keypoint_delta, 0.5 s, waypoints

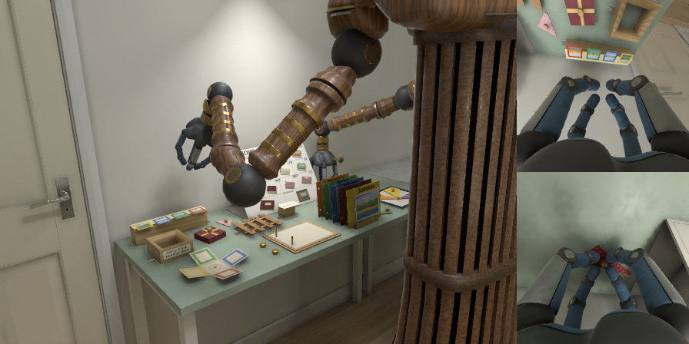R 290 622 1948, 0 100 0, -100 0 2, 24, tips 0 -22 179, 22 0 179, 0 22 179, -21 0 179. L -257 346 1414, -46 85 27, 0 31 -95, 24, tips 0 22 179, 22 0 179, 0 -22 179, -21 0 179. Camera 646, -1 27 96, 100 5 0

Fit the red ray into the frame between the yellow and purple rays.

R499503499492501502508501501t500504500i495500500m500496500r504500500 L500500500500501496500499504t500500501i500500500m500500501r500500500
